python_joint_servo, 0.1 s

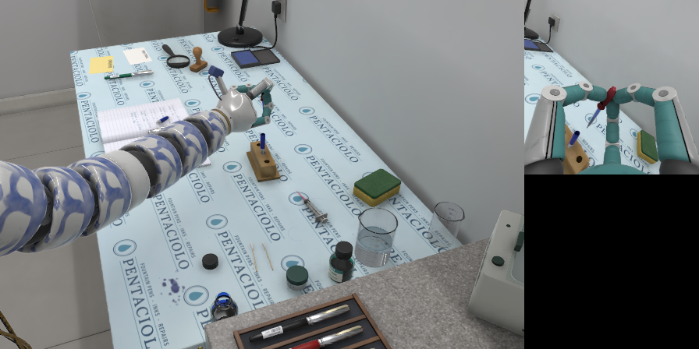R joints -75 5 9 13 56 8 58, 572 448 216, 65 76 0, 76 -65 -4, 8, tips 0 -16 132, 9 6 131, -7 6 132. Torso joints 801. Camera 484 -490 723, 7 79 -62, 100 -8 0
arm.servo_j([-1.316, 0.088, 0.157, 0.232, 0.970, 0.143, 1.007])
arm.gripper.move(0.008)
arm.move_thumb(0.000, -0.016, 0.132)
arm.move_index(0.009, 0.006, 0.131)
arm.move_middle(-0.007, 0.006, 0.132)
torso.move(0.801)

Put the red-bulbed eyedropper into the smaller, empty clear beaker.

arm.servo_j([-1.347, 0.108, 0.165, 0.204, 0.945, 0.137, 1.064])
arm.gripper.move(0.005)
arm.move_thumb(0.000, -0.014, 0.131)
arm.move_index(0.008, 0.005, 0.130)
arm.move_middle(-0.006, 0.005, 0.131)
